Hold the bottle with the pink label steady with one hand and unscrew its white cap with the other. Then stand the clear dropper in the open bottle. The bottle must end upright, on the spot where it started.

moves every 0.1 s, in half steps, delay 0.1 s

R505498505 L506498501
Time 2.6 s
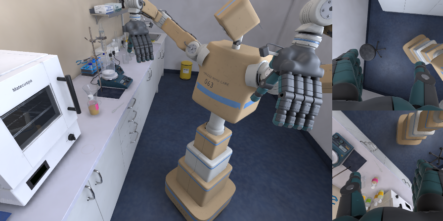C535 R461580511501600501562500422156t500404681i543593684m514593684r486593684l457593684e495542580 L587571363483597481494518598156t500597680i543407683m514407683r486407683l457407683e674539359

R506500503
R506502497496498498500
R508508487493496495500e496508500
R509514477487496490500e496508500
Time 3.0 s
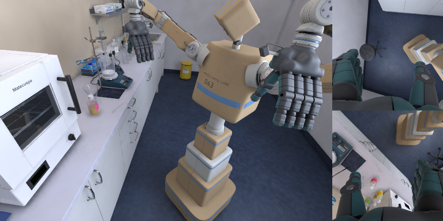C535 R461581510502600499563498422156t500404681i543593684m514593684r486593684l457593684e494543580 L587571363483597481494518598156t500597680i543407683m514407683r486407683l457407683e674538360

R512518467481494488500e492516499
R516522454476494485500e486524498
R517524444470494480500e486532500
R518522436463494477500e484536500
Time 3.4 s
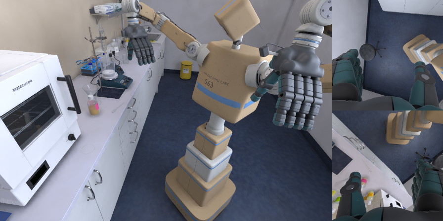C535 R464585500513598484565480426156t500404681i543593684m514593684r486593684l457593684e493546580 L587571363483597481494518598156t500597680i543407683m514407683r486407683l457407683e674538360

R519516428457496474500
R518510422453500474500
R512502417449504472500
R502494416443510469500
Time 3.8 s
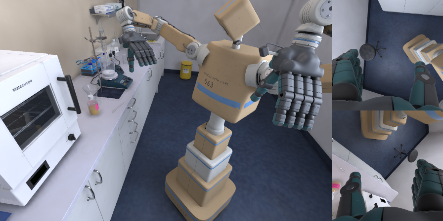C535 R467589483532584455558446440156t500404681i543593684m514593684r486593684l457593684e491552580 L587571363483597481494518598156t500597680i543407683m514407683r486407683l457407683e674538360

R486486418440518466500
R467480427440526466500
R447476439440534466500 L506500501
R423480454442544465500
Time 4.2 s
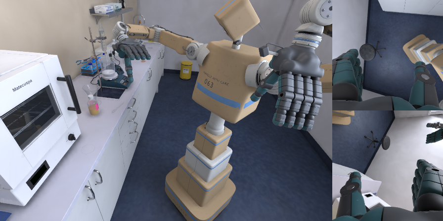C535 R462585465540547421532412464156t500404681i543593684m514593684r486593684l457593684e488566581 L587571363483597481494518598156t500597680i543407683m514407683r486407683l457407683e674538360

R394490475446554463500
R375502497452560464500
R372502510461562477500
R379496519471560490500
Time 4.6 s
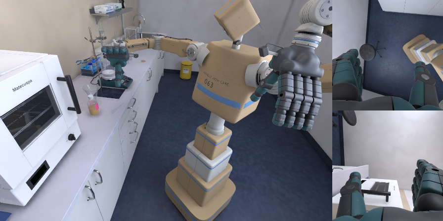C535 R438583460510505401498400495156t500404681i543593684m514593684r486593684l457593684e490580584 L587571363483597481494518598156t500597680i543407683m514407683r486407683l457407683e674538360

R384502528480562496500
R384522540491564495500
R390546555499562490500
R399564568508560487500
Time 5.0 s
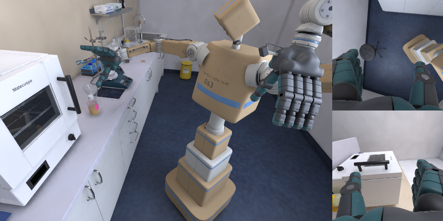C535 R410586467466494406494401509156t500404681i543593684m514593684r486593684l457593684e493586586 L587571363483597481494518598156t500597680i543407683m514407683r486407683l457407683e674538360

R415560564517554494500
R437540551526546503500
R455530539534538504500
R470532535538530501500
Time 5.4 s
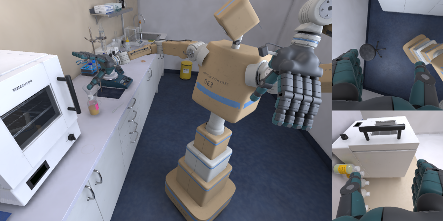C535 R391599479434507425492400498156t500404681i543593684m514593684r486593684l457593684e494589587 L587571363483597481494518598156t500597680i543407683m514407683r486407683l457407683e674538360

R486542533541522497500
R496548532543516493500
R506552529543510491500
R517550524540504489500
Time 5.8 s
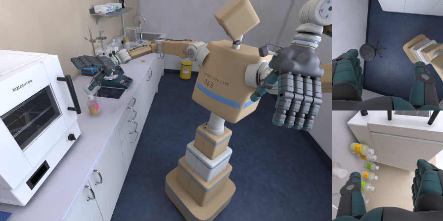C535 R387610486425530441487406468156t500404681i543593684m514593684r486593684l457593684e493587586 L587571363483597481494518598156t500597680i543407683m514407683r486407683l457407683e674538360

R524548521538500487500
R530544518536496484500
R533540514532492486500
R533534514528490487500
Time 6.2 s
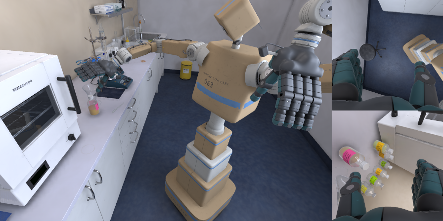C535 R392622490429552452480420443156t500404681i543593684m514593684r486593684l457593684e493586586 L587571363483597481494518598156t500597680i543407683m514407683r486407683l457407683e674538360

R533530512526490487500
R531524510522492489500
R528518505515492490500
R524512505511492491500
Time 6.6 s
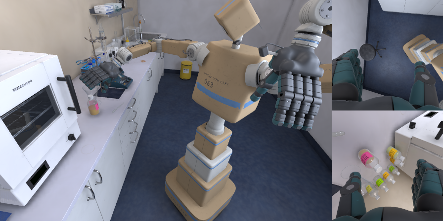C535 R398630493438566458478433429156t500404681i543593684m514593684r486593684l457593684e492585585 L587571363483597481494518598156t500597680i543407683m514407683r486407683l457407683e674538360

R518506504509496495500
R512500503504498497500
hold
R504496502500500500500
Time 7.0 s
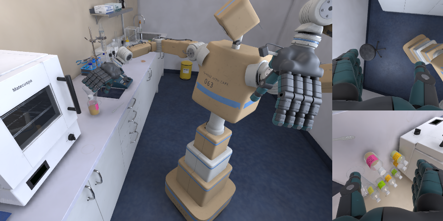C535 R401632493442570459479438424156t500404681i543593684m514593684r486593684l457593684e492585585 L587571363483597481494518598156t500597680i543407683m514407683r486407683l457407683e674538360

hold
hold
hold
hold
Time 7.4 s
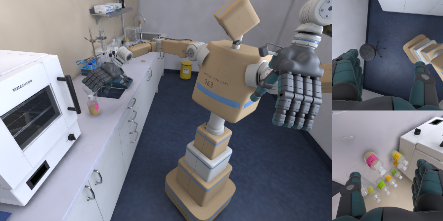C535 R401632493442570459479438424156t500404681i543593684m514593684r486593684l457593684e492585585 L587571363483597481494518598156t500597680i543407683m514407683r486407683l457407683e674538360

R504494500
R506490501
hold
hold
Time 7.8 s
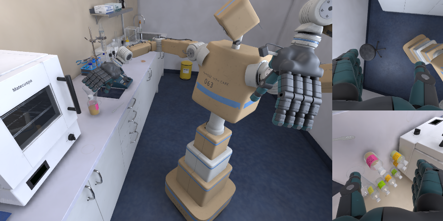C535 R401631493442570459479438425156t500404681i543593684m514593684r486593684l457593684e492584585 L587571363483597481494518598156t500597680i543407683m514407683r486407683l457407683e674538360

R506496503
hold
R502496502t500502500i500497500m500497500r500497500l500497500
R494498501503504492500t500508500i500492500m500492500r500492500l500492500
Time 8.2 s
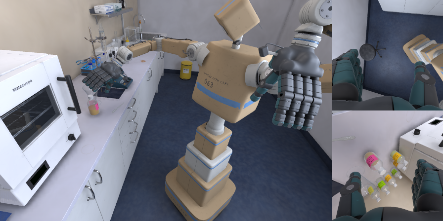C535 R401631493442570459479438424156t500404681i543593684m514593684r486593684l457593684e492583585 L587571363483597481494518598156t500597680i543407683m514407683r486407683l457407683e674538360

R482500502506508485500t500511500i500488500m500488500r500488500l500488500
R468504498511512473500t500511500i500489500m500489500r500489500l500489500
R460508497515516464500t500510499i500489500m500489500r500489500l500489500
R459508493517518458500t500509499i500489500m500489500r500489500l500489500
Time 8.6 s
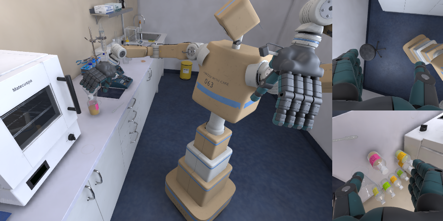C535 R396632494450581467465447423139t500415681i543580684m514580684r486580684l457580684e486595577 L587571363483597481494518598156t500597680i543407683m514407683r486407683l457407683e674538360

R460506495520518456500t500510499i500490499m500490499r500490499l500490499
R465504494520518456500t500510499i500490499m500490499r500490499l500490499
R476500495521516460500t500511500i500489500m500489500r500489500l500489500
R486496496520514466500t500511500i500488500m500488500r500488500l500488500
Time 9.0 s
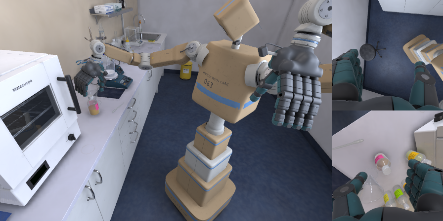C535 R386635494477596484442473423115t500426681i543567683m514567683r486567683l457567683e470604545 L587571363483597481494518598156t500597680i543407683m514407683r486407683l457407683e674538360

R490494499520514470500t500511500i500487500m500487500r500487500l500487500
R496494500519510476500t500511500i500488500m500488500r500488500l500488500
R504494499516508484500t500511500i500488500m500488500r500488500l500488500
R506494501511504493500t500511500i500488500m500488500r500488500l500488500
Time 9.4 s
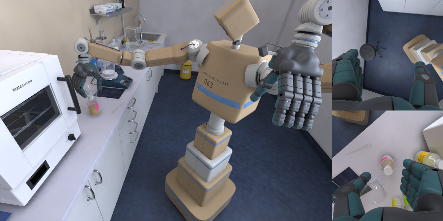C535 R384634493498600497432497426088t500438681i543552683m514552683r486552683l457552683e462593520 L587571363483597481494518598156t500597680i543407683m514407683r486407683l457407683e674538360

R503494504504502499500t500511500i500489500m500489500r500489500l500489500
R503496504t500511500i500495500m500495500r500495500l500495500
Rt500512500i500496500m500496500r500496500l500496500
Rt500502500i500498500m500498500r500498500l500498500
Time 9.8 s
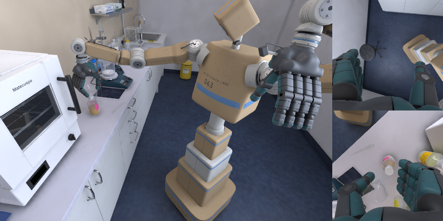C535 R384634493501600500431500427067t500449681i543542684m514542684r486542684l457542684e461589515 L587571363483597481494518598156t500597680i543407683m514407683r486407683l457407683e674538360

Rt500510498i500493499m500493499r500493499l500493499
Rt500504500i500499500m500499500r500499500l500499500
R506498501t500507499i500498500m500498500r500498500l500498500
Rt500502500i500502500m500502500r500502500l500502500
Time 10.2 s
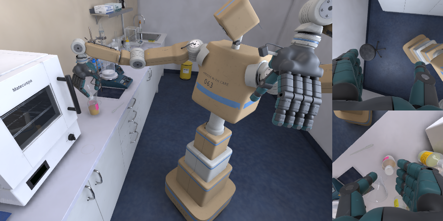C535 R384634493500600500431500428056t500456680i543538683m514538683r486538683l457538683e461589515 L587571363483597481494518598156t500597680i543407683m514407683r486407683l457407683e674538360

hold
hold
hold
L506504503506498501500
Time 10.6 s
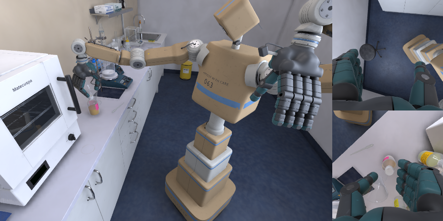C535 R384635493500600500431500428056t500457680i543539683m514539683r486539683l457539683e461589515 L587571363483597481494518598156t500597680i543407683m514407683r486407683l457407683e674538360

L499510508514496504500
L490518515524494505500e490516485
L483524522533492506500e488518480
L476526529544486505500e486528480
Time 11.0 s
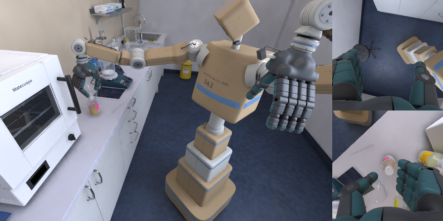C535 R384635493500600500431500428056t500457680i543539683m514539683r486539683l457539683e461589515 L584574366481598494491505599156t500597680i543407683m514407683r486407683l457407683e673540358

L470526535554482507500e485534474
R506496503 L464522534562476508500e485542472
L460516531568470506500e487550472
L457510523574464505500
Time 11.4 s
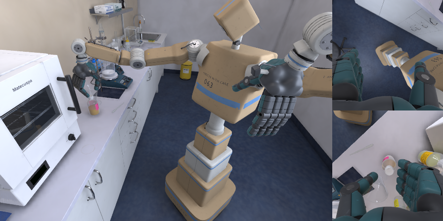C535 R384634493500600500431500428056t500457680i543539683m514539683r486539683l457539683e461589515 L575579373475592531476463590156t500597680i543407683m514407683r486407683l457407683e670545354

L454504512578458502500
L454500496579454500500
L457498476579452498500
L461500457577450495500
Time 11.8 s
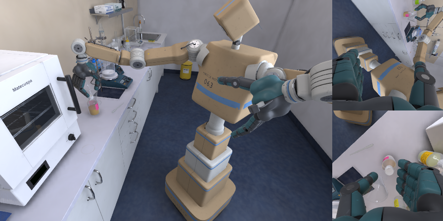C535 R384634493500600500431500428056t500457680i543539683m514539683r486539683l457539683e461589516 L562580374458561567454422542156t500597680i543407683m514407683r486407683l457407683e670557349

L465506441575448493500
L473512428572450491500
L482520419566452490500
L492526418558456491500
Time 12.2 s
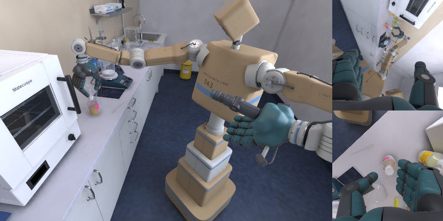C535 R384634493500600500431500428056t500457680i543539683m514539683r486539683l457539683e461589516 L554583360433523571445420475156t500597680i543407683m514407683r486407683l457407683e673569349

L499528423547462492500
L504528436539468493500
L508524451531476494500
R504498502 L508516467519484494500
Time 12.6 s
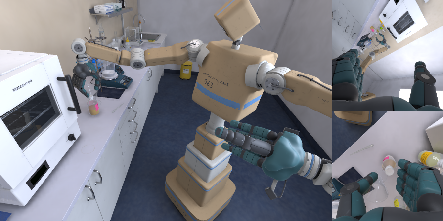C535 R384634493500600500431500428056t500457680i543539683m514539683r486539683l457539683e461589516 L553590343417505555453440435156t500597680i543407683m514407683r486407683l457407683e677578352

L506506485508492497500
hold
hold
hold
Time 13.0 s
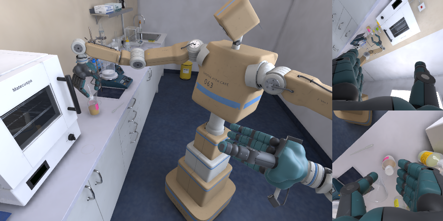C535 R384634493500600500431500428056t500457680i543539683m514539683r486539683l457539683e461589515 L553592339414503551456445429156t500597680i543407683m514407683r486407683l457407683e678581353

hold
hold
hold
L509494507
